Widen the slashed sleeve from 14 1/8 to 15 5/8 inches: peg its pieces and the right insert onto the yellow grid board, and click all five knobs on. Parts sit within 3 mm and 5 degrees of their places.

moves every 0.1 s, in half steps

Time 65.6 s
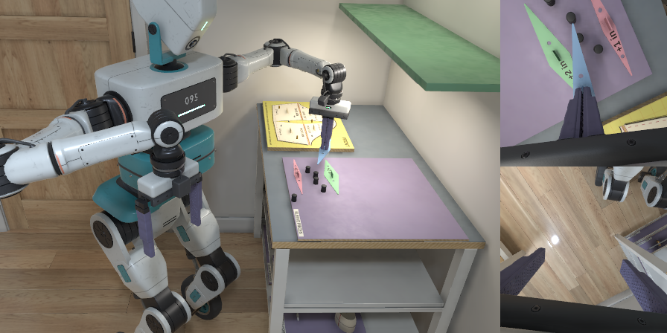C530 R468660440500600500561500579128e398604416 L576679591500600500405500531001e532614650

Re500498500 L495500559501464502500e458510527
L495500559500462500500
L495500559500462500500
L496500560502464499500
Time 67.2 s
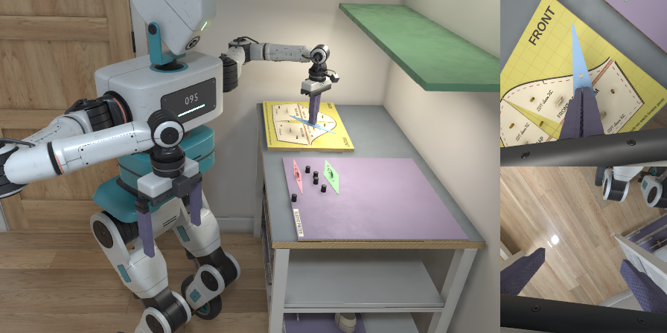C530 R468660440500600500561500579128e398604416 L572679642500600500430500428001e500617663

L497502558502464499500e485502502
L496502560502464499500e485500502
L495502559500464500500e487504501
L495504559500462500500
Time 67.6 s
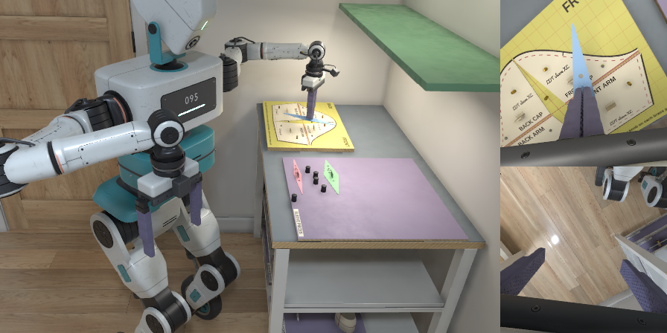C530 R469659440500600500561500579128e398603416 L571679656500600500456500410001e497618663

L495508559500462500500
L495512559502464499500
L497514558502464499500
L497518553501464502500
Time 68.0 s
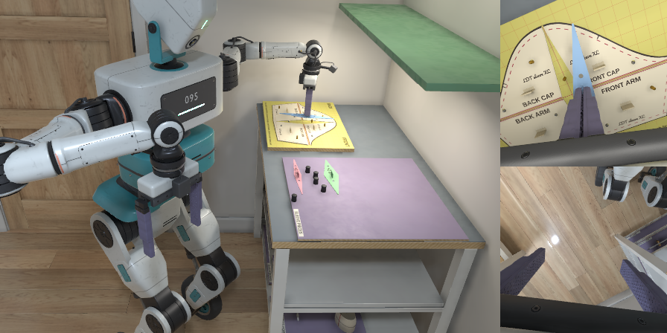C530 R468660440500600500561500579128e398603416 L570682669500600500484500401001e495618664

L495522547501466502500e504510500
L498524532502474499500
L499520517502482499500
L500510507
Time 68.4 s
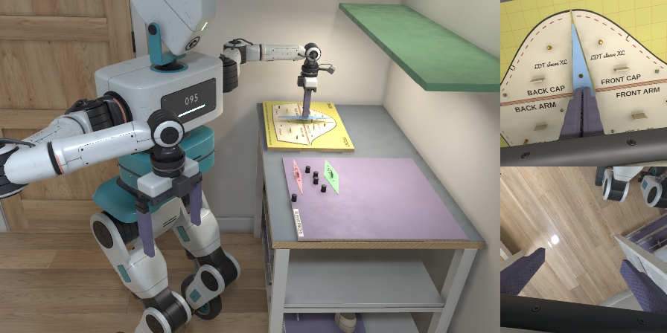C530 R468659440500600500561500579128e398604416 L569687675500600500502500400001e495619663

hold
hold
hold
L500510500
L499520498
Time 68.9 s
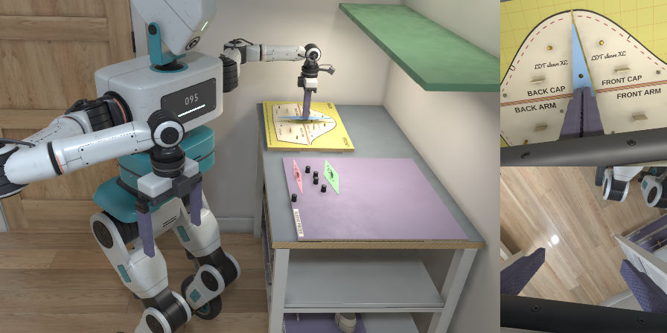C530 R468660440500600500561500579128e398604416 L570687675500600501501501400001e496620663

L499522498
L500520500499500498500
L500514500499498498500
L500508500500496500500
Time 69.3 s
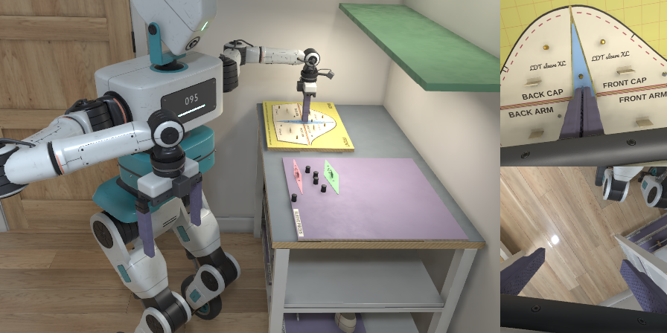C530 R468660440500600500561500579128e398604416 L570692675500600500502500400001e495620663

L502504499500500500500
L500504500500504500500
hold
L500504500500500500500
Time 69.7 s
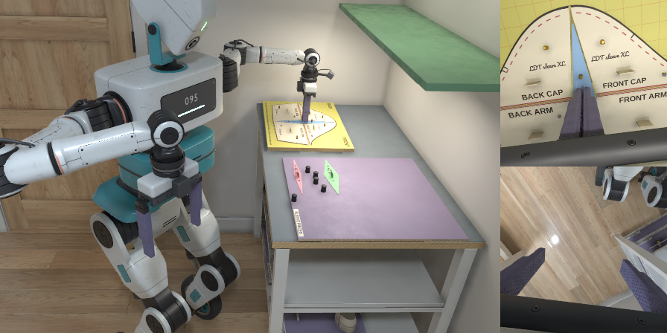C530 R468660440500600500561500579128e398604416 L570692675500600500501500400001e495620663

hold
hold
L500504500500500500532
hold
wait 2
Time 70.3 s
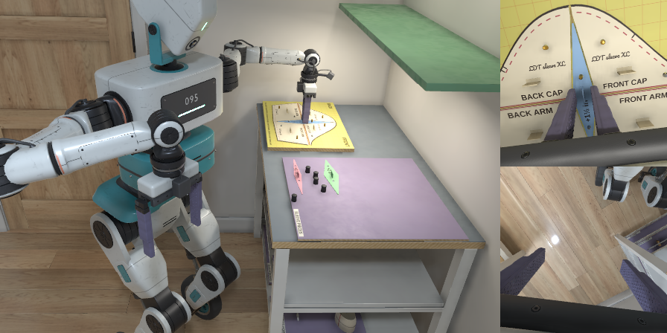C530 R468660440500600500561500579128e398604416 L570693675500600500502500400033e495620663

hold
hold
L500488500
L500468500
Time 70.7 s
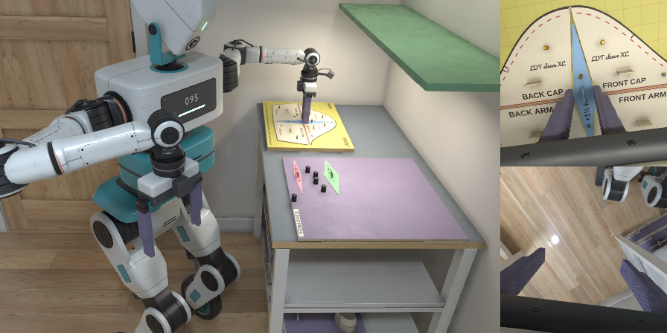C530 R469660440500600500561500579128e398604416 L570691675500600500502500400033e495620663

L500454484500496500500e496494500
L497450453500490500500e498496501
L497456425500486500500e496498500
L496470407498486501500
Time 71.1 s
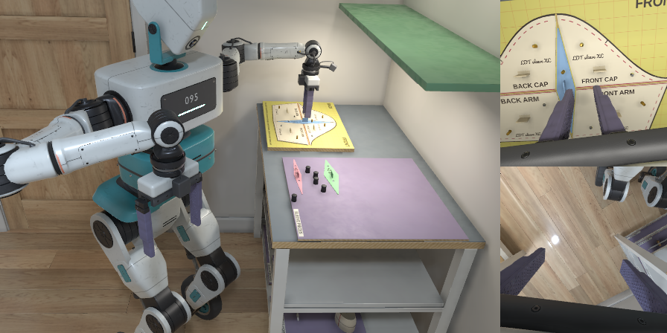C530 R468659440500600500561500579128e398603416 L569681663501600500509500400033e494619664

L496484400498484501500
L496494395498484501500
L497496393498484501500e524502497
L497500393498484501500e528504497
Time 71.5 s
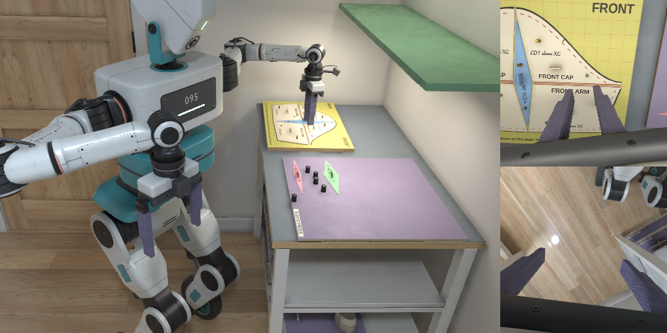C530 R468660440500600500561500579128e398603416 L569679643500600500520500402033e496618663

L495500394498484501500e536502495
L496500395498484501500e544500492
L496500395500484500500e554496489
L496500395500484500500e557494487
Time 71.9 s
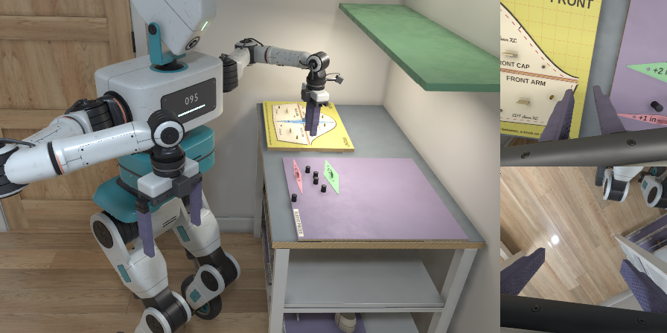C530 R468660440500600500561500579128e398604416 L568679616500600501533501406033e506618662

L496500395498482501500e567498479
L498500394497482499500
L498500394497484499500
L495500394498484501500
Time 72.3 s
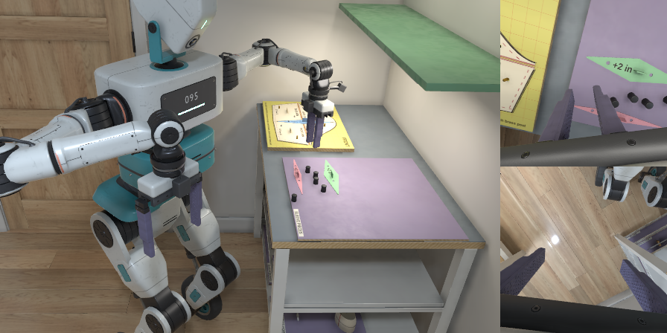C530 R468660440500600500561500579128e398603416 L567679596500600500543500410033e522616656

L495502394498484501500
L496506395498484501500
L495514398500484500500
L495520403500484500500
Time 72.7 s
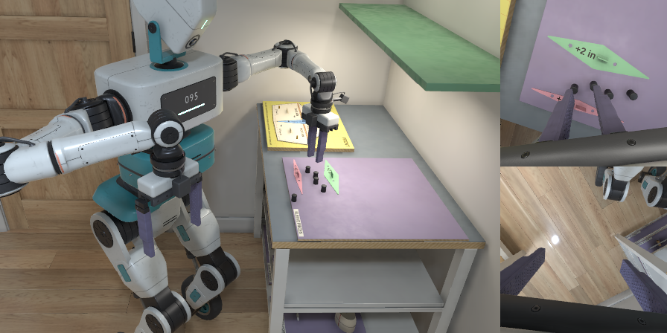C530 R468660440500600500561500579128e398603416 L566681573500600501554501416033e541613643

L498526422497486499500
L499528452497490499500
L500522477
L499510491
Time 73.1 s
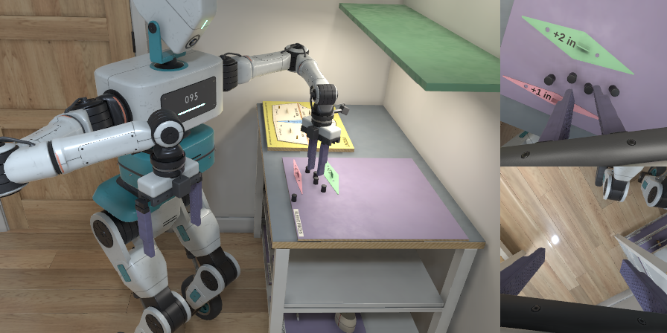C530 R468660440500600500561500579128e398603416 L566686561500600500560500420033e550613634

hold
hold
hold
L502498499500492500500
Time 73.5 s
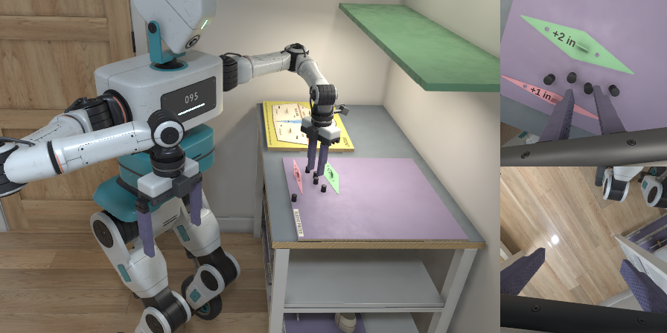C530 R468660440500600500561500579128e398603416 L566686561500600500560500420033e550613634

L502498499500484500500
L502498496500476500500
L502498496500472500500
L502498496500468500500
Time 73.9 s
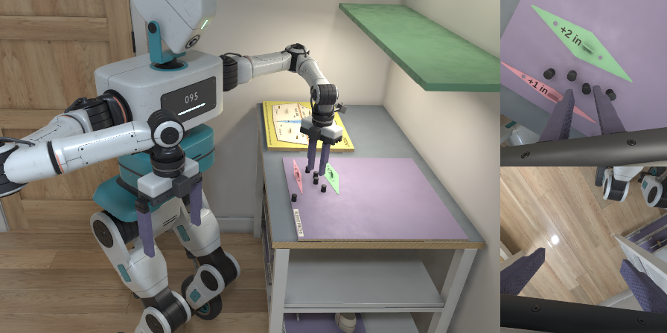C530 R468660440500600500561500579128e398603416 L566686560500600500574500433033e550613633

L504500495500466500500
L504502495500468500500
L502502496500472500500
L501502497500478500500
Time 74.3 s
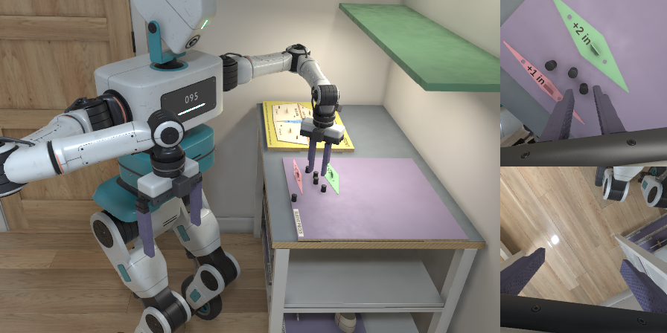C530 R468660440500600500561500579128e398603416 L567686559500600500588500452033e551614632

L502502499500486500500
L500502500500494500500
L500500500
hold
hold
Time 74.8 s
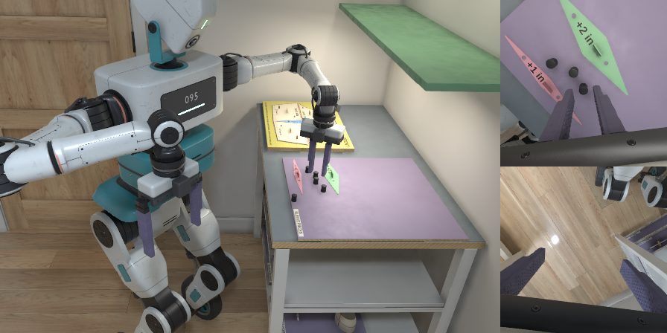C530 R468660440500600500561500579128e398603416 L567686559500600500590500456033e551614632

L500516500
L497532499
L497534499
L500528500
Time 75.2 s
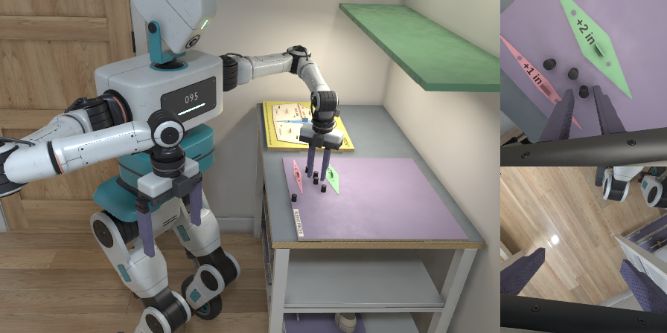C530 R468660440500600500561500579128e398603416 L566691559500600500590500456033e551615632

L502518499
L500510500
hold
L500502500
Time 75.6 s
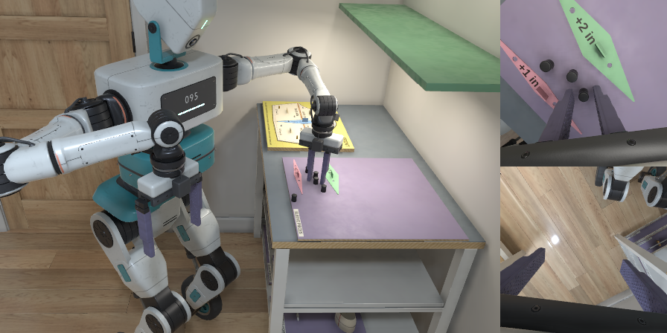C530 R468660440500600500561500579128e398603416 L567694559500600500590500456033e551615631

L500500500500500500467
hold
hold
hold
hold
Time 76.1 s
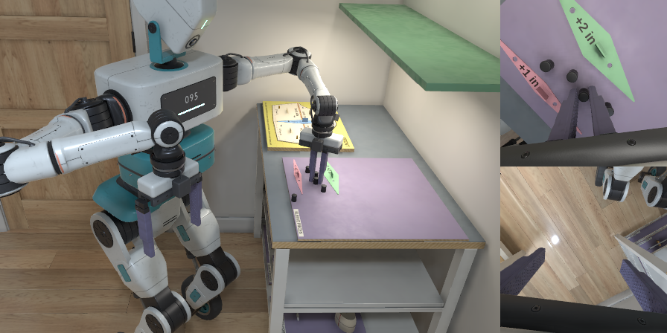C530 R468660440500600500561500579128e398603416 L567694559500600500590500456018e551615631

hold
L500496500
L500478500
L500460500
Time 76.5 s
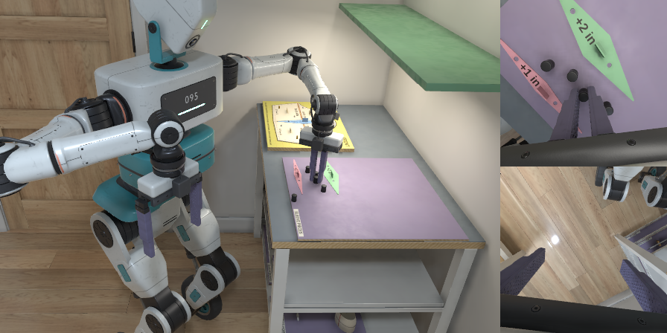C530 R469660440500600500561500579128e398603416 L567692559500600500590500456015e551615632

L500456500
L500462500
L500476500
L500492500
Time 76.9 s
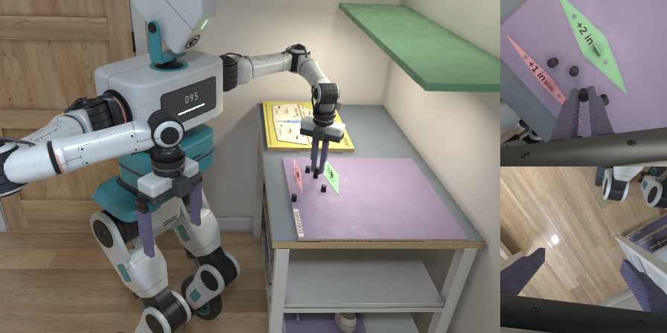C530 R468660440500600500561500579128e398603416 L567684559500600500590500456015e551614632

hold
hold
hold
L503490517
L507478540
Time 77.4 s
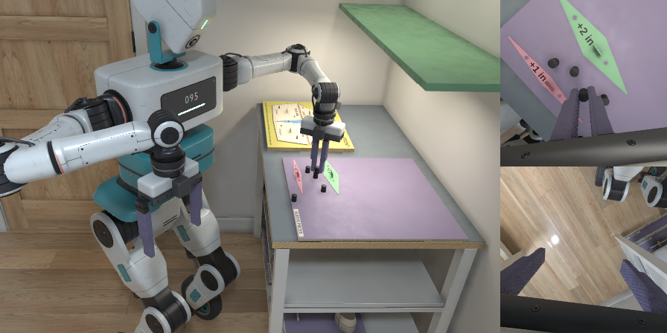C530 R469660440500600500561500579128e398603416 L567684560500600500590500456015e550614633

L515476568
L520484588
L522490599e435508562
L521494602e433510556
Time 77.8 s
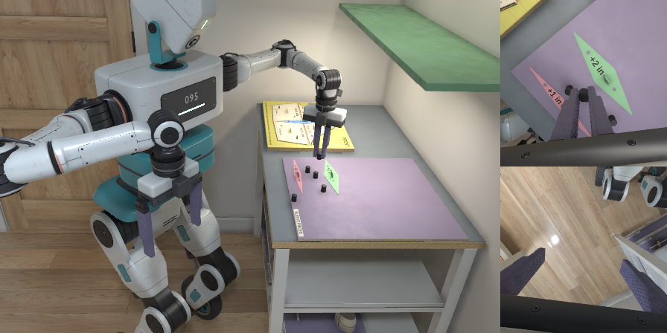C530 R468660440500600500561500579128e398603416 L571680578500600499590500456015e538614646

Re500500500 L521496602e435512548
L521498602e437510540
L521502602e442512532
L521502602
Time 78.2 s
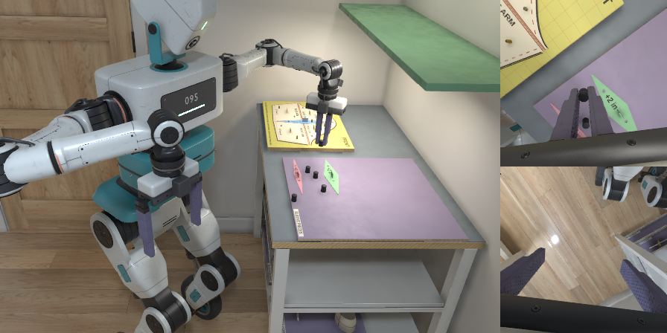C530 R469659440500600500561500579128e398603416 L575679598500600499590500456015e524616655

L521500602
L524500602
L524500602
L523500601e471504510
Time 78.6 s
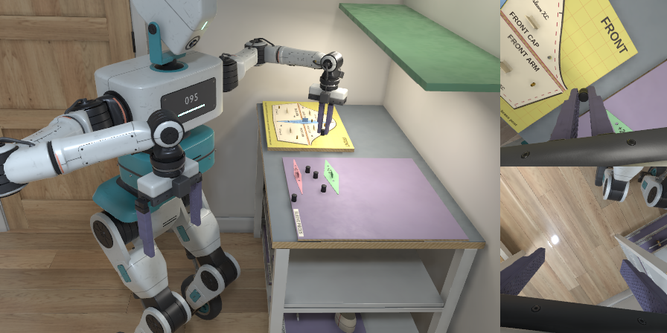C530 R468660440500600500561500579128e398603416 L579679620500600499590500456015e514617659

L521500602e481504507
L521502602e484504505
L523504601e492500502
L523510601e500496500
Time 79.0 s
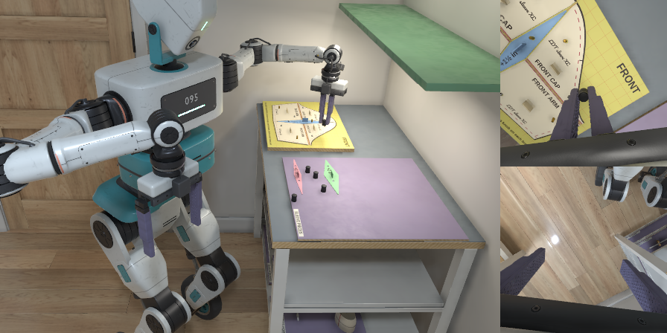C530 R468659440500600500561500579128e398603416 L585680645500600499590500456015e511618660

L521518594e508498498
L519524586e511504496
L514528562e510502497
L509528534
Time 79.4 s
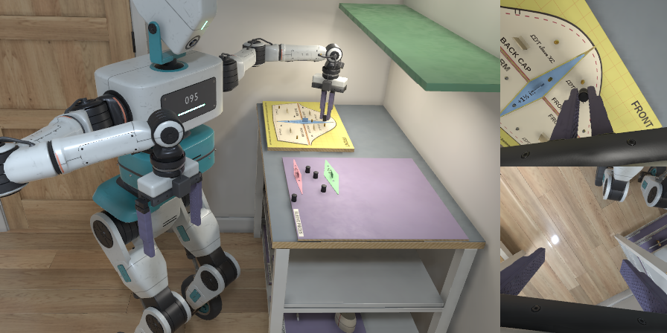C530 R469660440500600500561500579128e398603416 L588684663500600499590500456015e513618660

L505516513
hold
L500500500
hold
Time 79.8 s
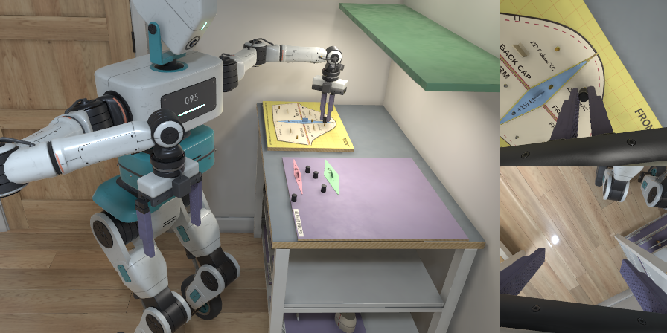C530 R468660440500600500561500579128e398603416 L589687665500600500590500456015e514618659

L500502500
L501510497
L501520497
L502526499
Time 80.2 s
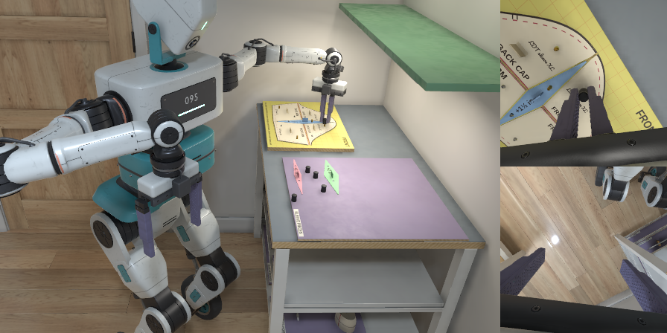C530 R468660440500600500561500579128e398603416 L589689665500600500590500456015e514618659

L500526500
L500524500
L500526500
L500528500
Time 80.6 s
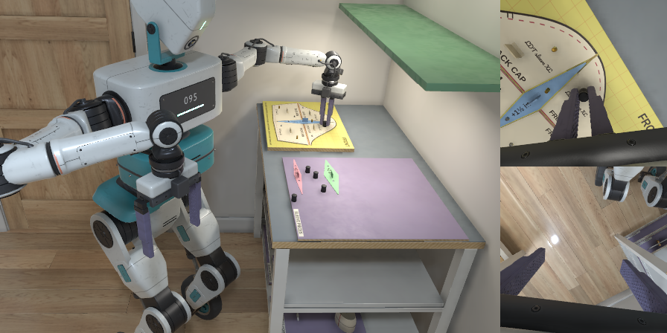C530 R468660440500600500561499579128e398603416 L589691665501600500590499456015e515617659

L497526499
L497512499
L499498498
L499496498
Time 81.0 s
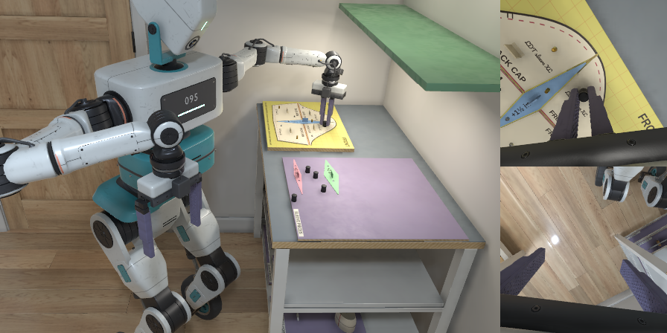C530 R468660440500600500561500579128e398603416 L589691665500600500590500456015e514617659

hold
hold
hold
L499496498500500500518
hold
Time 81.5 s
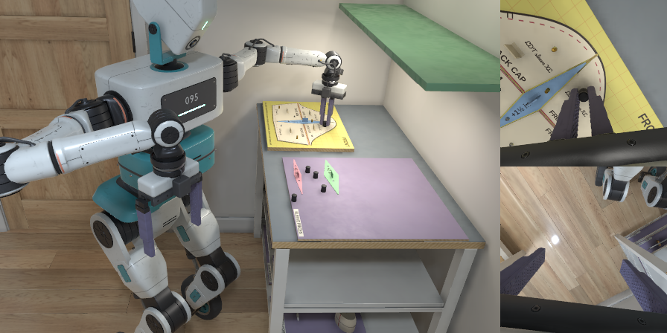C530 R469659440500600500561500579128e398603416 L589691665501600500590500456015e514617659

hold
hold
hold
hold
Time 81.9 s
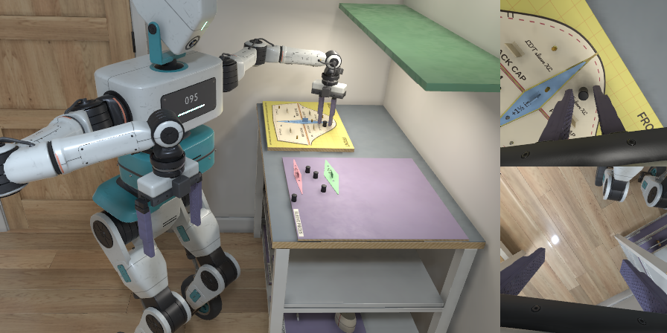C530 R468660440500600500561500579128e398603416 L589691665501600500590500456033e514617659

L501490502e497506499
L499468503e498502501
L496456481e497496502
L492456447e492502502
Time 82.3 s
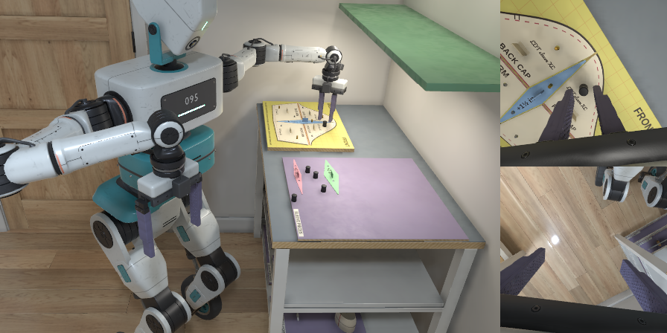C530 R468660440500600500561500579128e398603416 L589686665500600500590500456033e513617660

L487466419
L484480403
L481488395
L480494393
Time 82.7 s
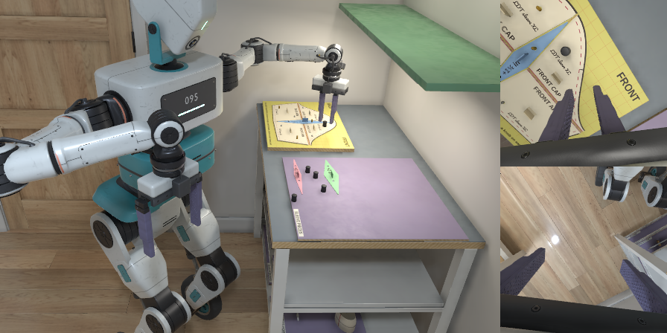C530 R468660440500600500561500579128e398603416 L586679643501600501590500456033e512617660

L481500395e519502493
L483500394e529504490
L483500394e532500488
L483500394e536496486
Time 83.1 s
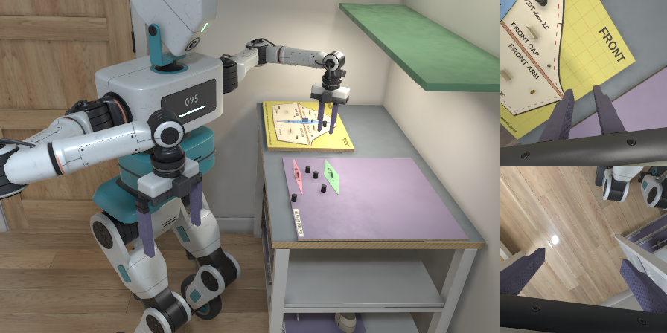C530 R468660440500600500561500579128e398604416 L582679620501600501590500456033e517617658

L483500394e545496478
L483500394
L481500395
L481502395
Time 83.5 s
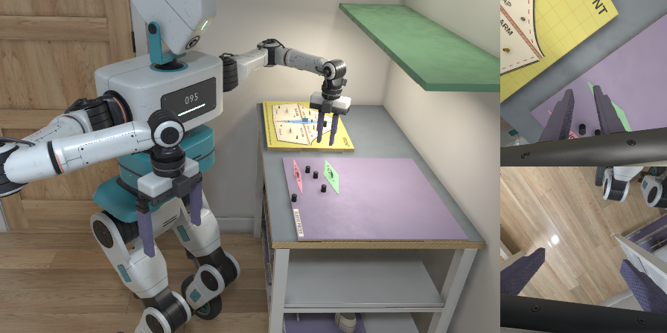C530 R469660440500600500561500579128e398603416 L578679597501600501590500456033e528615653

L484500395
L482500396
L481502395
L483506394
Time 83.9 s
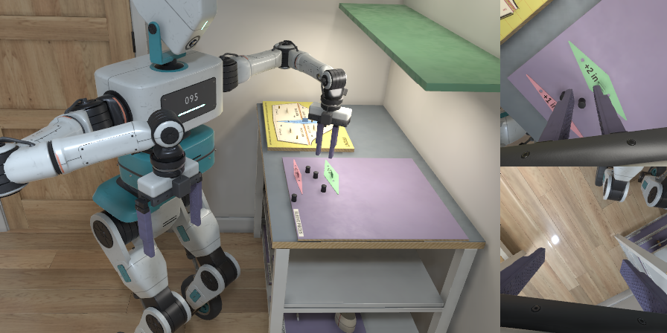C530 R468660440500600500561500579128e398603416 L574679573500600501590500456033e543614641

L483512398
L484520403
L487526419e539496437
L491528450e524496458
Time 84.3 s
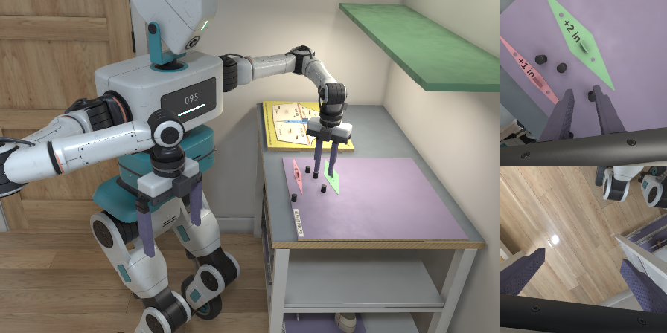C530 R469660440500600500561500579128e398603416 L571684552500600501590500456033e555613626

L497522476
hold
hold
L500500500
